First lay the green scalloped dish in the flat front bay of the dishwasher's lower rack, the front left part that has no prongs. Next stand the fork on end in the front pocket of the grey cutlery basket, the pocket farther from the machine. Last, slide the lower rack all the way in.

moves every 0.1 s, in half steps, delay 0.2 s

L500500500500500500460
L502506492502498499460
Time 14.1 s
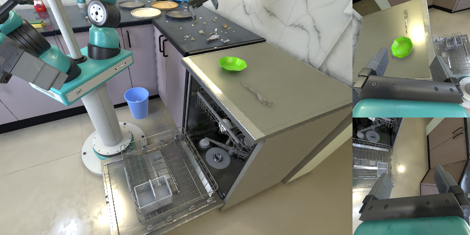C545 R442549324579562497541445428094 L533557470540554426410539479094

L504518480508496494460
L506532466514494490460
L509544457520492489460
L510552447524490489460
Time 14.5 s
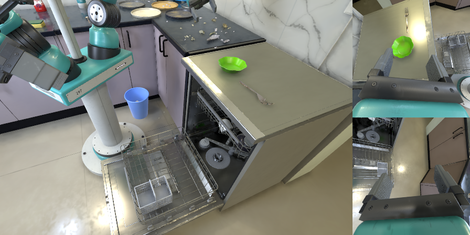C545 R442549324579562497541445428094 L534561466545557431412544479067

L512556441529488488464
L513558443532488491500
L511558445533490493500
L513558450535492496500
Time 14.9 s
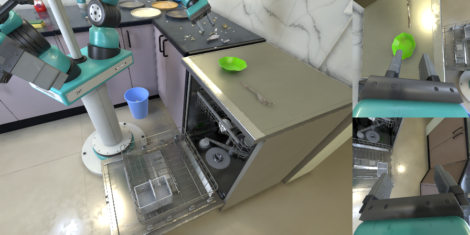C545 R442549324578562497541445428094 L538575453555567451418555484026

L516558455536492498500
L516554461532492499500
L517546472527494502500
L517536484520496502500
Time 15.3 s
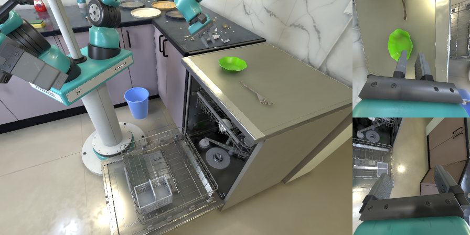C545 R442549324578562497541445428094 L541587443558576472420559494022

L514526494515496500500
L509514499
L504504499502498501500
hold
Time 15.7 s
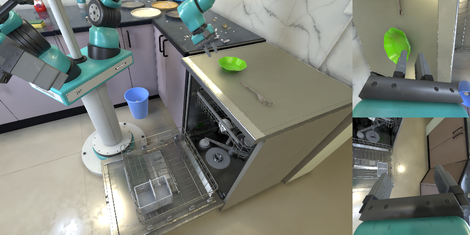C545 R442549324578562497541445428094 L544592442558579481419559497022

hold
L501502502
L506510508
L514522517
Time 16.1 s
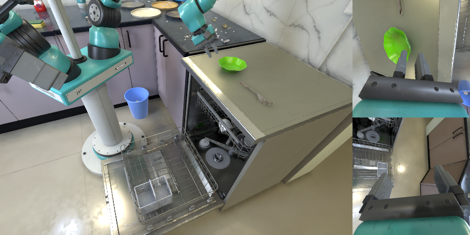C545 R442549324579562497541445428094 L544592442558579481419559497022

L522534525
L526542531
L528544523
L529542513
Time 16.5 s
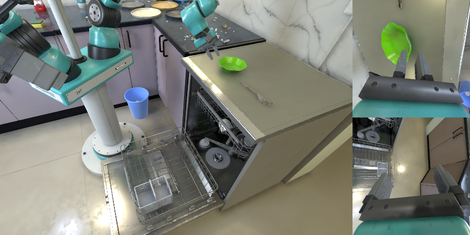C545 R442549324579562497541445428094 L548599447558579481419558497022

L528538504501500498500
L525532501
L518526497
L515518498
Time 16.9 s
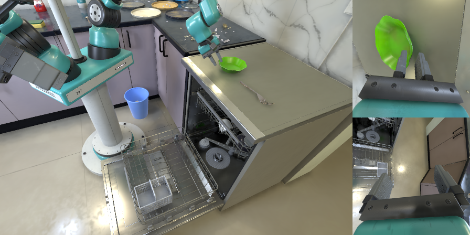C545 R442549324579562497541445428094 L554608449558579481419559497022

L509510499
hold
hold
hold
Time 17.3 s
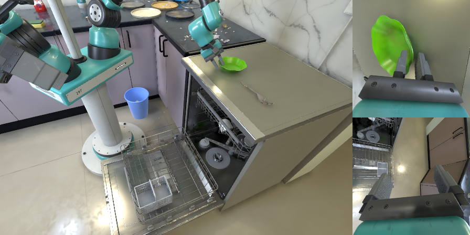C545 R442549324579562497541445428094 L556610449558579481419559497022

L500500500500500500479
hold
hold
hold
hold
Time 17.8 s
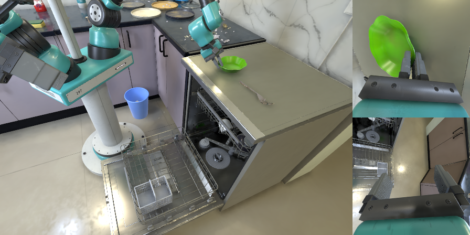C545 R442549324579562497541445428094 L556610449559579481419559497007

hold
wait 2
L498484501
L496462501
L482438490501506498500
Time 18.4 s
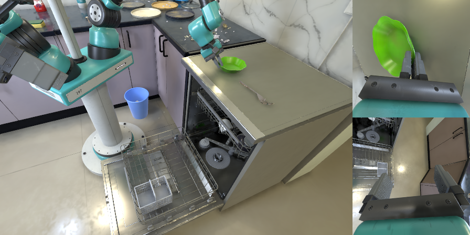C545 R442549324579562497541445428094 L556609449559579481419559497006

L463428478501514496500
L435444466501520498500
L415468455502524501500
L404486450504528501500
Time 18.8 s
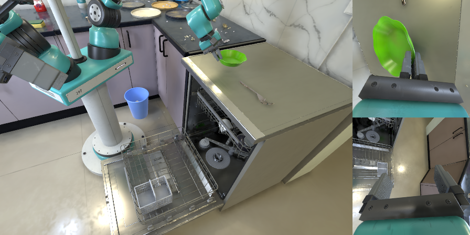C545 R442549324579562497541445428094 L550596446558578478420560503006

L401494449504528501500
L401502449502528499500
L399506448502528499500
L403516449502526499500
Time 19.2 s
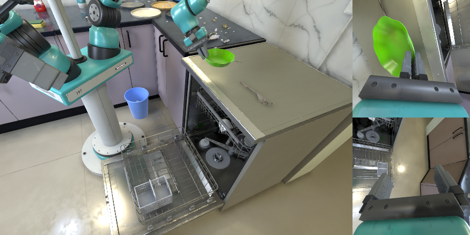C545 R442549324578562497541445428094 L526593433552579467423560523006

L406528451502526499500
L410544452504526499500
L413558455504528501500
L422570460506528502500
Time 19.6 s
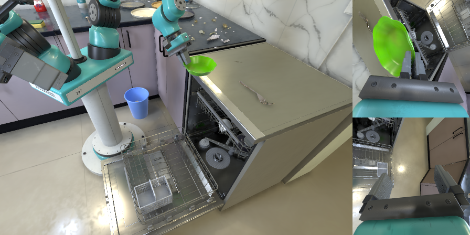C545 R442549324578562497541445428094 L508598423546579460429560537006

L432578463506526502500
L441586467506526502500
L446592471506528502500
L453596475504528501500
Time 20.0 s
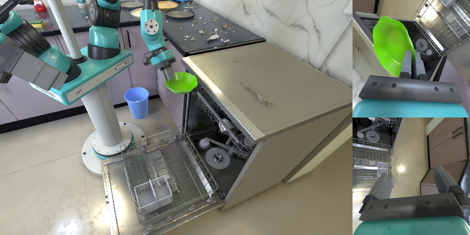C545 R442549324578562497541445428094 L490617414534582454439557556006

L459600477504526501500
L463602478502528501500
L465604479501528502500
L466604481499528504500
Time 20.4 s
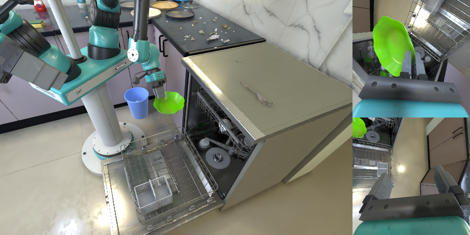C545 R442549324578562497541445428094 L482636409525584451450554567006

L466602481499528504500
L466602481499528502500
L466602481498528501500
L466604481497528503500
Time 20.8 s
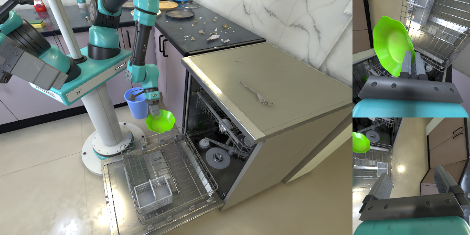C545 R442549324579562497541445428094 L474658404511584447464553577006

L466604481497528503500
L466602481499530504500
L465602483499530504500
L467604484497528503500
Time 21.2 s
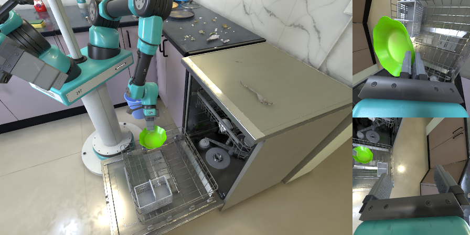C545 R442549324579562497541445428094 L466681400498583445480553582006

L471602485497528503500
L475604486497528503500
L480604490497526503500
L487594496498524501500
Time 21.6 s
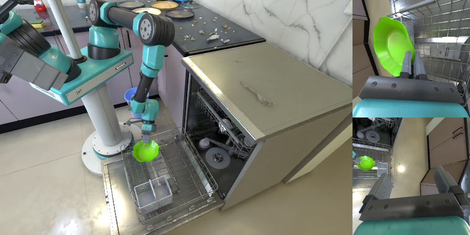C545 R442549324579562497541445428094 L459704396483582446497554584006

L492582498498520499500
L498558499500514500500
L500538500500510500500
L502518501
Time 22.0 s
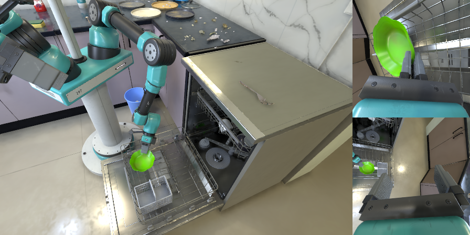C545 R442549324579562497541445428094 L456724395473581448510556582006

L500506500
hold
hold
L498518508498496501500
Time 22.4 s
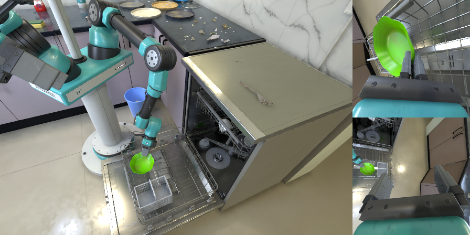C545 R442549324579562497541445428094 L456728395471581449513556582006

L497538518496492501500
L494560525494488500500
L493576531491484501500
L494584527493486502500
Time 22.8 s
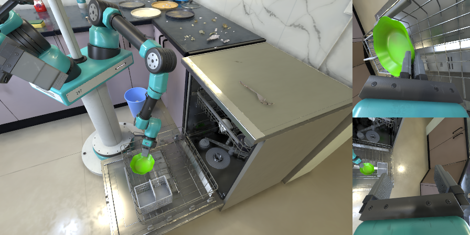C545 R442549324579562497541445428094 L455733397473580446509558581006

L496584520496490501500
L497576510
L499566504
L502552501
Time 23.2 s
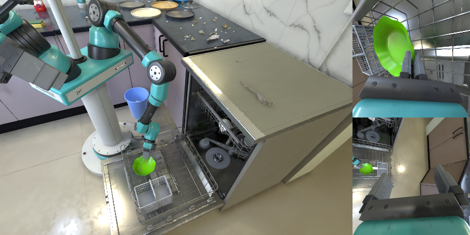C545 R442549324579562497541445428094 L454751402477577441501561579006

L500538500
L500518500
L500504500
hold
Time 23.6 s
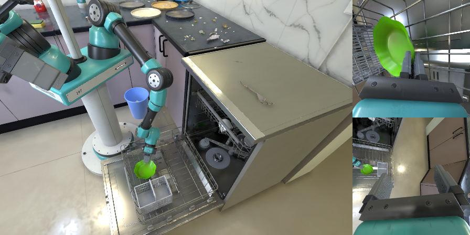C545 R442549324579562497541445428094 L454762403477577441501561579006

L500500500
hold
L500504500
L500510500
L500512500
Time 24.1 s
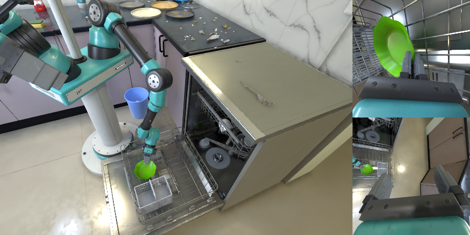C545 R442549324579562497541445428094 L454762402477577441501561579006

L500510500
L500500500
hold
hold
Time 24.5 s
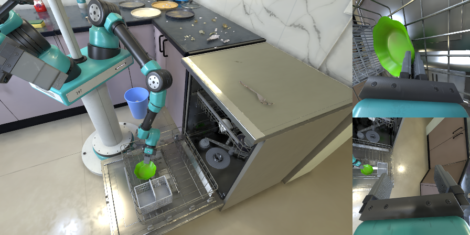C545 R442549324579562497541445428094 L454763402477577441501561579006

hold
hold
hold
L500500500500500500517
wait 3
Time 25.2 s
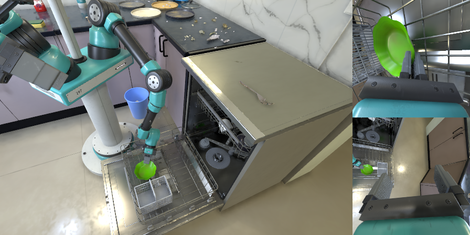C545 R442549324579562497541445428094 L454763402477577441501561579012

hold
hold
L500486513
L503470526
L504452528
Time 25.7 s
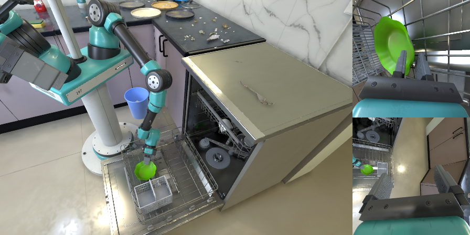C545 R442549324579562497541445428094 L454763403477577441501561579023

L501436525499498502500
L497416510501492504500
L492402493504486507500
L494396486506484508500
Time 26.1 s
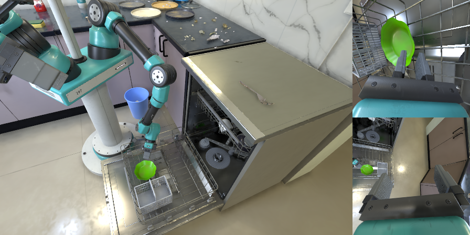C545 R442549324579562497541445428094 L454751408478577440499561579023

L502394486506480508500
L514394488506478508500
L522394488506478508500
L528394490506478508500
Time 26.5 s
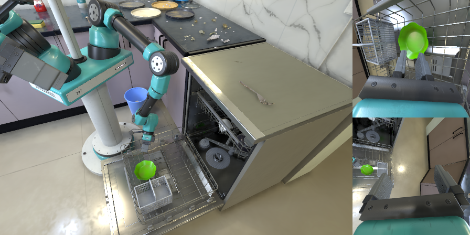C545 R442549324578562497541445428094 L455725406482579441483557580023

L532394491504476507500
L536396492505476506500
L535398494505476506500
L536396492505476506500
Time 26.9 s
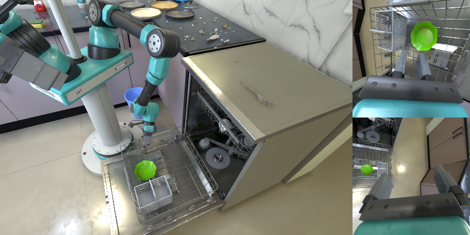C545 R442549324579562497541445428094 L461705404488580441468553579023

L535398494503476505500
L535398494503476505500
L538396493503476505500
L536398492500476506500
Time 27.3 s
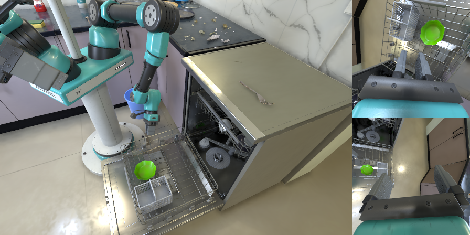C545 R442549324579562497541445428094 L470679403497581442450549572023

L535396494500474506500
L535396494500476506500
L535398494500476506500
L535396494498474506500
